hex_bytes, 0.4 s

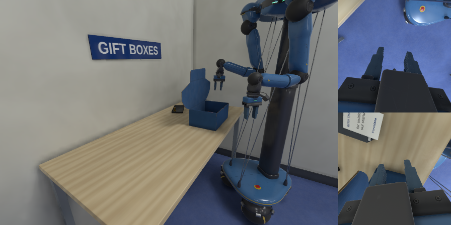R 435 254 1427, -2 99 12, 99 4 -14, 40. L 476 335 893, 0 100 0, 99 0 17, 44. Base. Camera 471, -1 31 95, 100 4 0

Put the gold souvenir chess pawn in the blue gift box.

AA16C085A7B4848A8B93D800800800800800800880800800800
